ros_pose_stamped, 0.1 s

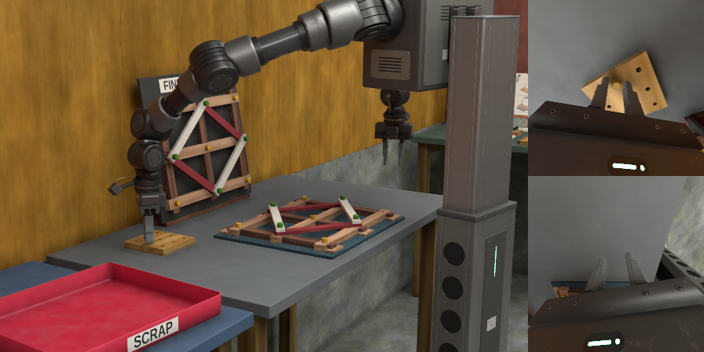R 300 -220 933, 0 0 -100, -91 -42 0, 33. L 461 621 836, 0 0 -100, 84 -54 0, 26. Base. Camera -1155 1900 1432, 67 -71 -21, -73 -69 0
right_pose: {position: {x: 0.3003, y: -0.2196, z: 0.9325}, orientation: {x: 0.843, y: -0.537, z: 0.000, w: 0.001}}
right_gripper: {position: 0.0333}
left_pose: {position: {x: 0.4606, y: 0.6207, z: 0.8362}, orientation: {x: 0.879, y: 0.478, z: 0.000, w: 0.001}}
left_gripper: {position: 0.0260}
base: {forward: 0.0000, left: 0.0000, turn_left: 0.000}

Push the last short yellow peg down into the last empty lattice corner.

right_pose: {position: {x: 0.3002, y: -0.2196, z: 0.9325}, orientation: {x: 0.843, y: -0.537, z: 0.000, w: 0.000}}
left_pose: {position: {x: 0.4605, y: 0.6206, z: 0.8348}, orientation: {x: 0.878, y: 0.478, z: 0.000, w: 0.000}}
